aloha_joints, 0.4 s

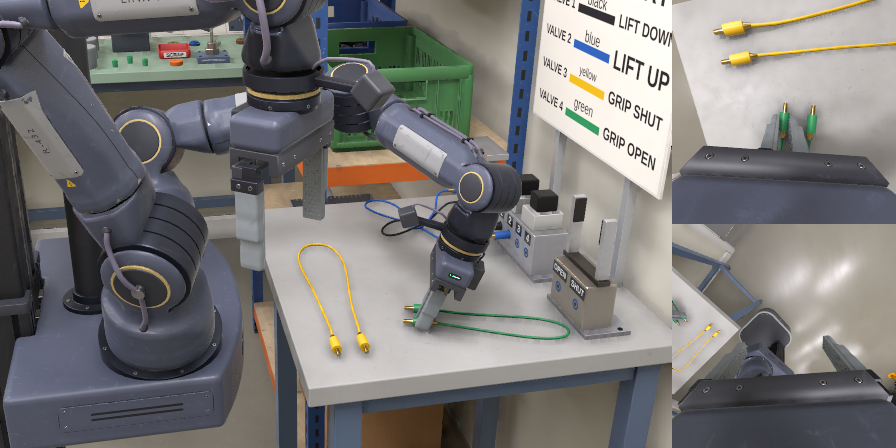R joints 18 -26 -10 97 -22 98 4, 182 -431 329, 0 0 -100, -60 -80 0, 110. L joints -11 81 52 62 -56 94 -133, 440 -101 15, -32 11 -94, 32 95 0, 13. Torso joints 538. Base. Camera 66 -1150 663, 20 89 -41, 98 -22 1
[-0.194, 1.421, 0.911, 1.090, -0.984, 1.637, -2.319, 0.11, 0.320, -0.449, -0.175, 1.694, -0.389, 1.709, 0.072, 1.00, 0.538, 0.000, 0.000, 0.000]

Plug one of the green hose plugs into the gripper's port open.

[-0.209, 1.366, 0.931, 1.077, -0.936, 1.684, -2.295, 0.00, 0.320, -0.449, -0.175, 1.694, -0.389, 1.710, 0.072, 1.00, 0.538, 0.000, 0.000, 0.000]
